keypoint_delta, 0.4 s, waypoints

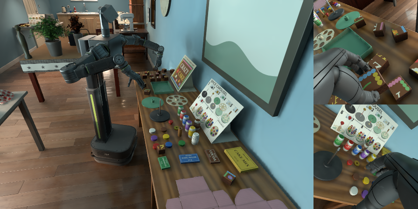R -131 517 1062, 0 100 0, 99 0 -17, 81, tips 13 -10 103, 18 89 104, 3 90 105, -11 90 102, -24 88 86. L -1 682 1869, -24 96 11, 1 -11 99, 31, tips 13 -17 104, 20 -60 105, 6 -61 105, -9 -36 48, -18 -34 44. Base. Camera 806, 1 53 85, 100 -2 0

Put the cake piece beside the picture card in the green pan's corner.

R499499501500500500500501500t500500500 L489498415539503507503499547t500492498i499503499m500503499r500500500l500500500 B500500500
